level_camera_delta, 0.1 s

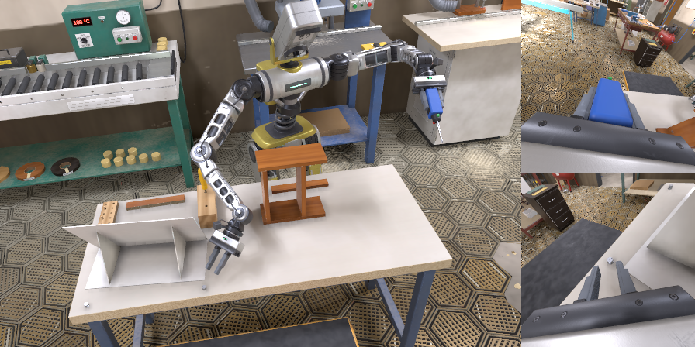R -239 1137 943, -51 54 -67, -79 0 61, 29. L 566 788 1347, -2 41 -91, -100 0 2, 42. Base. Camera 1194, -4 62 79, 100 7 0

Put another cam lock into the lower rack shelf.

R494503494 L500499500500500500490 B500500500
